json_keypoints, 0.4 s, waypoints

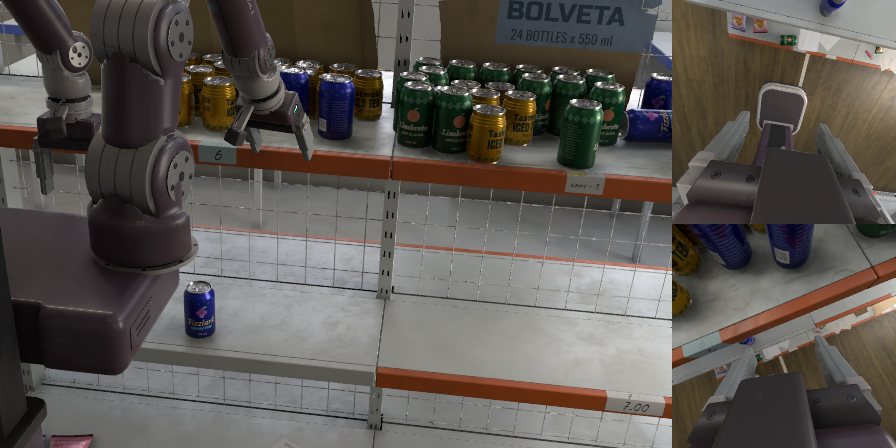R 469 -286 1030, 56 -13 -82, -22 -98 1, 84. L 350 28 973, 0 0 -100, 0 -100 0, 94. Camera -783 -511 1472, 90 9 -42, 12 -99 4
{"right": {"points": [402.1, -270.5, 1128.4, 480.5, -235.5, 1029.7, 457.9, -337.0, 1030.5]}, "left": {"points": [349.8, 27.7, 1092.7, 349.5, -29.1, 972.7, 349.5, 84.9, 972.8]}}

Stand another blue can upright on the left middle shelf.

{"right": {"points": [415.5, -310.5, 1216.7, 497.7, -283.8, 1118.5, 464.8, -382.6, 1119.4]}, "left": {"points": [349.5, 28.1, 1092.8, 349.4, -28.9, 972.7, 349.4, 85.1, 972.8]}}
